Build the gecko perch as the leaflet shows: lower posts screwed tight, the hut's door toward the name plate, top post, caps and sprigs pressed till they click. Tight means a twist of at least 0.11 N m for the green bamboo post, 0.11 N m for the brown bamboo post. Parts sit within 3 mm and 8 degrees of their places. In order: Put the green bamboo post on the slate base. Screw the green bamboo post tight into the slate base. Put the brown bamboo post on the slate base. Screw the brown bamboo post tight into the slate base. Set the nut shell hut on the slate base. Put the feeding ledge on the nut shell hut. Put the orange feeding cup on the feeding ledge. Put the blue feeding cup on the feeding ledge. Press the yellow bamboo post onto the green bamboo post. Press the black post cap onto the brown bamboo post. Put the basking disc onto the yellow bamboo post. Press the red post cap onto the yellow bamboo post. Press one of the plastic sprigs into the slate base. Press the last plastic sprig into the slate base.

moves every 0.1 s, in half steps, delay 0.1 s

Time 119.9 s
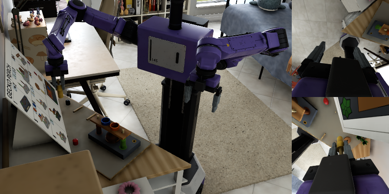C534 R410693549499600500403499475024e420630641 L555662481501600502414500551094e629616532

R628498448e529474387
R626502449e534476382
R626502449e540480381
R628502450e544486380
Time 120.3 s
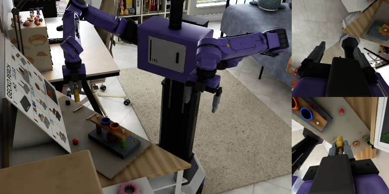C534 R431692540499600501403499475024e424624631 L555662480501600502414500551094e629616532

R628500448
R628502448
R628500446
R628502446e564508380
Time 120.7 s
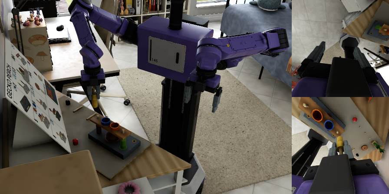C534 R452692531499600501403499475024e431618618 L555662481501600502414500551094e629616532

R625502445e567518382
R618510438e571532381
R606518430e577544379
R582530425
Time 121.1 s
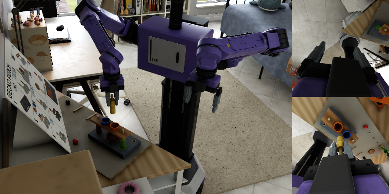C534 R472693521499600501403499475024e442616603 L555662481501600502414500551094e629615532

R554538427
R530538440
R516534460
R506522480
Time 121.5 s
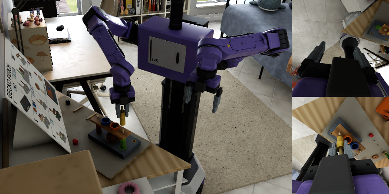C534 R482699509499600502403500475024e452620590 L555662480501600502414500551094e629616532

hold
hold
hold
hold
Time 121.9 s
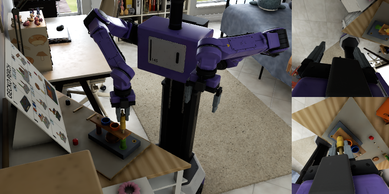C534 R482701506499600500403500475024e454622588 L555662481501600502414500551094e629616532

R503502505
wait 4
R504508507498500502500
R504518509497500505500
R504524509
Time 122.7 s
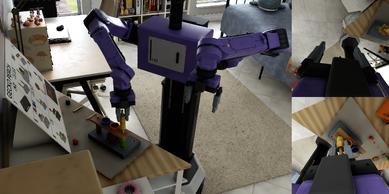C534 R482701506499600500403499475024e454622588 L555662480501600502414500551094e629616532

R504526507497498505500
R503526505498500502500
R503526503
R503520503
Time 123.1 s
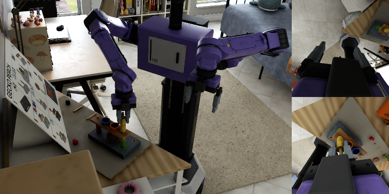C534 R482705507497600499403497475024e454623587 L555662480501600502414500551094e629616532

hold
hold
hold
R501506504
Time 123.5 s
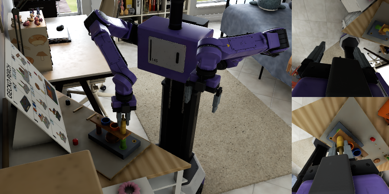C534 R482708507497600499403496475024e454623587 L555662481501600502414500551094e629616532

R501512504
R501518504e504554469
R501524504
R501526504
hold
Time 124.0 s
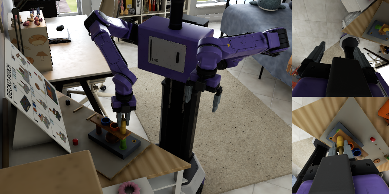C534 R482708507497600498403497475024e454624586 L555662481501600502414500551094e629616532

R503526503
hold
hold
R503512503
R503500503
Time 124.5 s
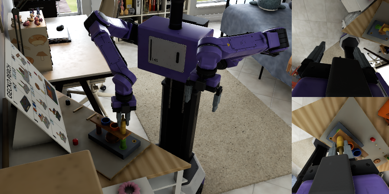C534 R482708507497600498403497475024e454625586 L555662481501600502414500551094e629616532

R503498503
hold
hold
hold
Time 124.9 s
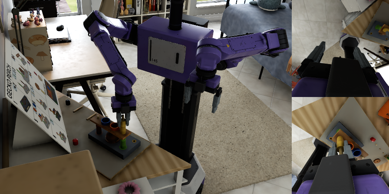C534 R482708507497600499403497475024e454624587 L555662480501600502414500551094e629616532

hold
R503496503500500500512
hold
hold
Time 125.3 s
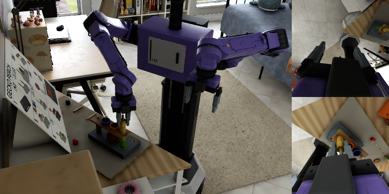C534 R482708507497600499403497475036e454624587 L555662480501600502414500551094e629616532

hold
R501498504
R501478504
R501454506
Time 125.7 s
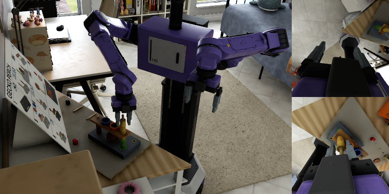C534 R482707507497600499403497475036e454624587 L555662480501600502414500551094e629616532

R499434513
R489436525e493508497
R464468551e466514513
R438508574e440522527
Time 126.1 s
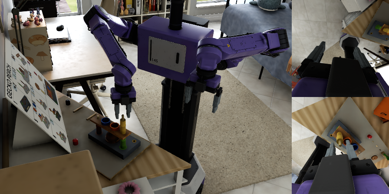C534 R481697509497600498403497475036e454619590 L555662480501600502414500551094e629616532

R417538591e427528540
R410546597e426532546
R411548599502500500500e429536550
R413548600502500500503e434540553
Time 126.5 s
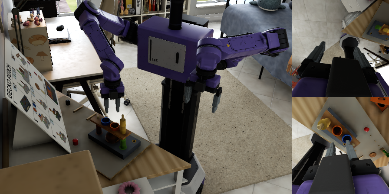C534 R468702523497600498403497475036e441618602 L554662480501600502414500551094e629616532

R415548600502500500500e436542556
R413548600e441546558
R411548601502500500500e445548561
R409548601e452552561
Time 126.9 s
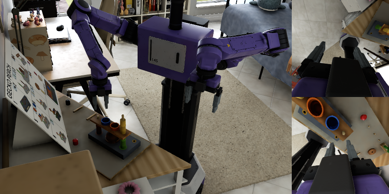C534 R453710539498600498403498475039e429622617 L555662480501600502414500551094e629616532

R409548603e458554564
R409548603e463556567
R410548605502500502500e469558568
R408546607e478558568
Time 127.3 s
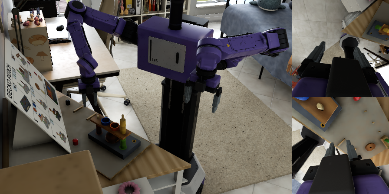C534 R438718555499600498403499475039e421630635 L555662480501600502414500551094e629616532

R407548610504500501500e484562569
R406546614e491570573
R406546614504502499500e498574570
R408546614504502499500e505576564
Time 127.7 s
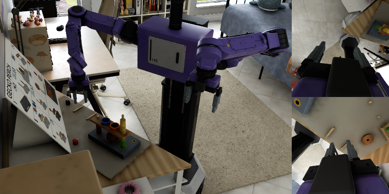C534 R423726572500600499403499474039e418643656 L555662480501600502414500551094e629616532

R413546610504502499500e513564550
R420546607503500497500
R433542596502500498500
R445534579
